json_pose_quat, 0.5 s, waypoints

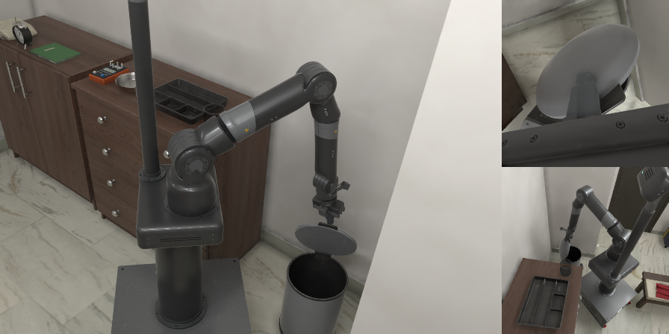R 578 120 584, 27 11 -96, 66 -74 10, 0. Camera 13 -1139 1780, 15 80 -58, 99 -15 6
{"arm": {"position": [0.578, 0.120, 0.584], "rotation": [0.002, -0.922, -0.359, -0.145], "gripper": 0.000}}

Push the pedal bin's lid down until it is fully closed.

{"arm": {"position": [0.531, 0.024, 0.513], "rotation": [0.003, -0.927, -0.360, -0.101]}}
